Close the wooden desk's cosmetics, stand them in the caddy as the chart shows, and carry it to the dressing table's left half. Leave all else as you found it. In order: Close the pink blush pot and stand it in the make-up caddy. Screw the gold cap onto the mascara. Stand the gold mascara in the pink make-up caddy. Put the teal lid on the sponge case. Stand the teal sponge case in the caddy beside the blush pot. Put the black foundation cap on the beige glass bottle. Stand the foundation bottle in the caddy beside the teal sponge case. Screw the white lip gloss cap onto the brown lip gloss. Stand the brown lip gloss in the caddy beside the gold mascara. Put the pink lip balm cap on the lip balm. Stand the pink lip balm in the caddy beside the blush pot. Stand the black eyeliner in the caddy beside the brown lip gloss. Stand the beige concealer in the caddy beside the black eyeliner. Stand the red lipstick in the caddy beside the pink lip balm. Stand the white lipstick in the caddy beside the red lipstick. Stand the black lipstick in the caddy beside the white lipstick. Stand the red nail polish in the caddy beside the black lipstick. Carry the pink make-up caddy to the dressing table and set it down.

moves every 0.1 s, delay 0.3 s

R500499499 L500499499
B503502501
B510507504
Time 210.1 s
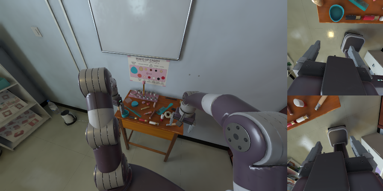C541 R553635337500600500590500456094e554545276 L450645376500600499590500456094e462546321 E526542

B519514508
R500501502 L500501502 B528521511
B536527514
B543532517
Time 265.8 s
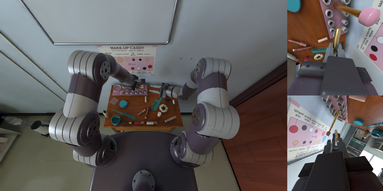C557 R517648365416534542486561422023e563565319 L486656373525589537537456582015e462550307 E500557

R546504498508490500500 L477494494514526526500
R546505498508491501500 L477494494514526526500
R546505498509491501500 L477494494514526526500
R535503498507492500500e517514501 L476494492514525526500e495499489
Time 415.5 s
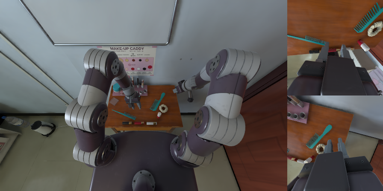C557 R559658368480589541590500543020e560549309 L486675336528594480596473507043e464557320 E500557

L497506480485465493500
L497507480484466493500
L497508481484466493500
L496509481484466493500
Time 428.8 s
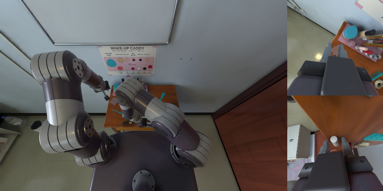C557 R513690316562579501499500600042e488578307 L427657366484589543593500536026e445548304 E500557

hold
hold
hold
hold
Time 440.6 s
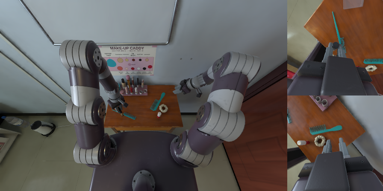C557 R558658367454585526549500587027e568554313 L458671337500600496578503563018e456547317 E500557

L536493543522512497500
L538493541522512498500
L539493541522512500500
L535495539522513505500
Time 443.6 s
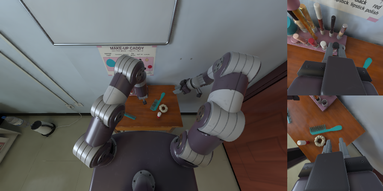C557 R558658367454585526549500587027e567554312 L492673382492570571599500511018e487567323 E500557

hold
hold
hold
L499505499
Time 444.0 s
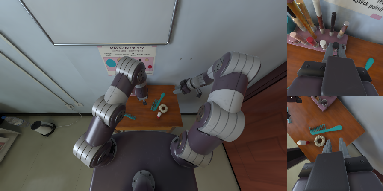C557 R558658367454585526549500587027e567554312 L492676382492570571599500511018e487568324 E500557

L499510499
L499508500
L499504499500500500510
L499502499500500500509
hold
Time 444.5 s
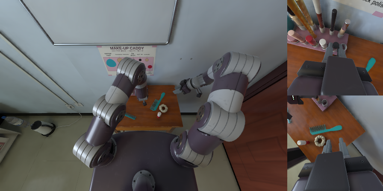C557 R558658367454585526549500587027e567554312 L492678382492570571599500511018e488571325 E500557

hold
hold
hold
R487506482500488501507 L500486491
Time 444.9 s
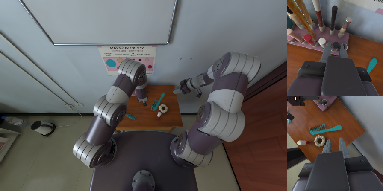C557 R558658367454585526549500587027e567554312 L492680382492570571599500511027e488571326 E500557

R474514464500476503514 L498473485500501499500
R469516456501471504500 L488466492498502496500
R470516457501471503507 L477464503495502493500
R470517457500471503500 L466468508494503492500
R471517457500471504500 L457474506493503493500
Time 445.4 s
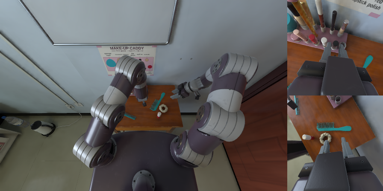C557 R551662357447583515528501596041e567555313 L491672379494571570600499509027e487566323 E500557

R472516457500471504500 L451483499492502496500
R475515460500474503500 L449490493492501499500
R485509475500484502500 L448496488492500501500
R495502491 L448498485493500502500
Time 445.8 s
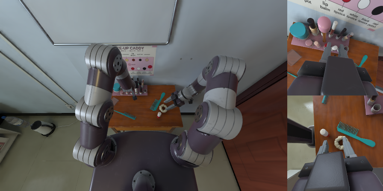C557 R538670339442581490484500599048e564560316 L477660381505577563599489506027e469552319 E500557

R500499498 L448499482493499504500
R501499499500500500500 L449500479493498506500
L450498478493498506500
R500499500 L453496478494497506500
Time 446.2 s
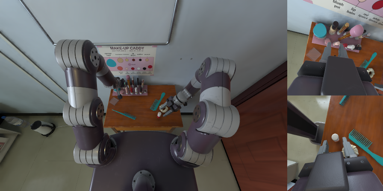C557 R533673330443579479465500594048e561563319 L451658375504585553599492507027e451546315 E500557

L471497486496498504500
L490499495
hold
hold
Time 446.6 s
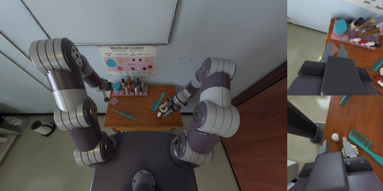C557 R534673330443579479465500594048e561563319 L434657366496589546600499510027e443543310 E500557

hold
hold
R499499499
R499499499 L501499499
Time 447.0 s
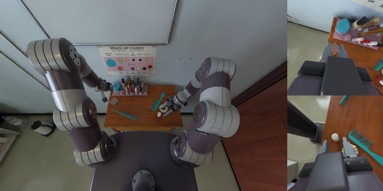C557 R533673330443579479465500594048e561563319 L433658366496589545599500510027e442543310 E500557

hold
hold
hold
R498504499500500499500
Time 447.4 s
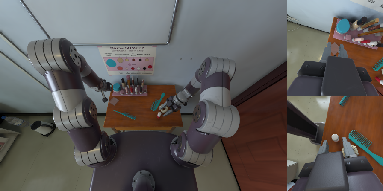C557 R533673330443579479465500594048e561563319 L434657366496589545599500510027e443543310 E500557

R496509499
R493511498501499499500
R492511497
R493509496500500500500
R495507497
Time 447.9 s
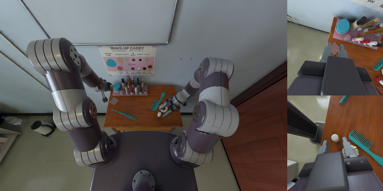C557 R532676330444580478465500594048e559565321 L434657366496589545599500510027e443543310 E500557

hold
hold
R500499499
R500499498500500500460
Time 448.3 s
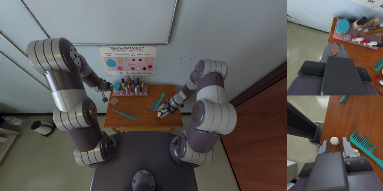C557 R529680329444580478464500593048e558568322 L434657366496589545599500510027e443543310 E500557

R500499499500500500460
R500500499500500500460
R500500499500500500477
hold
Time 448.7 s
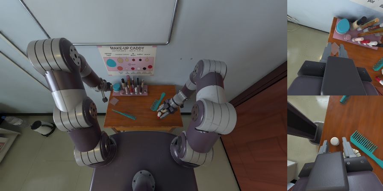C557 R529680329444580478464500593030e558568322 L434657366496589545599500510027e443543310 E500557

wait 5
R499486501
R497475505500502500500
R490478521500506500500 L500498499
R482488538500510500500
R478494548500512501500
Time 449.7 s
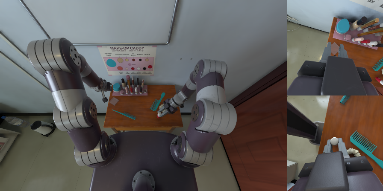C557 R529678329444580479465500593023e558566321 L434658366496589545599500510027e443543310 E500557

R477496551500513501500
R477496552501514501500
R477495551501514501500
R478495551501514500500
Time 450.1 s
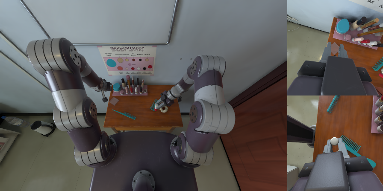C557 R521671346441580486479501598023e552564324 L434657367496589545599500510027e443543310 E500557

R478496552501514500500
R478496552501514501500
R479497549501514501500
R485503535501510500500
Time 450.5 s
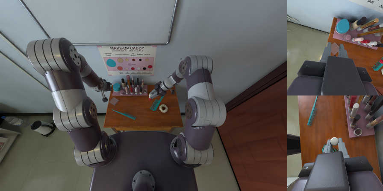C557 R511669369440580498499501600023e546569329 L434657366496589545599500510027e443543310 E500557

R492510520501506500500
R497508509
hold
hold
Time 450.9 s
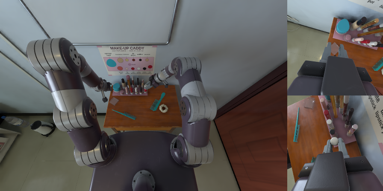C557 R503670386440579508515501599023e542575334 L434657366496589545599500510027e443543310 E500557

hold
hold
hold
hold
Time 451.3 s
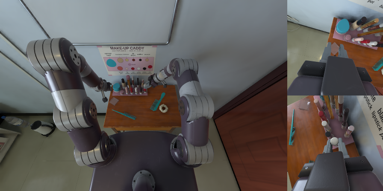C557 R502672388440579510516500599023e542576334 L434657366496589545599500510027e443543310 E500557

hold
hold
hold
R501499499
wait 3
R502500499
R503501500500500501500
R502503500
R501505500
R500505499
